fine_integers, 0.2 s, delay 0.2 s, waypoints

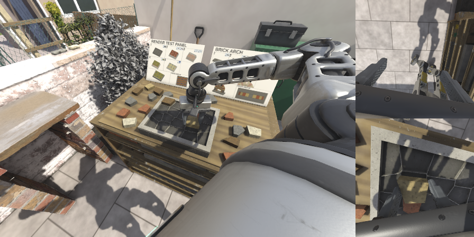R 340 -306 112, 0 0 -100, 54 84 0, 56. L 330 400 359, 0 0 -100, 33 -94 0, 110. Base. Head -37 47. Camera 104 -48 498, 54 -41 -73, -60 -80 0
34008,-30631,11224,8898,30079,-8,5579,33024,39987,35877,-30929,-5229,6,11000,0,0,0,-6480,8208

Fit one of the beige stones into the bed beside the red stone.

34230,-30781,9417,9186,29993,-14,4578,33006,39989,35860,-31020,-5122,48,11000,-25,11,-1,-6469,8206
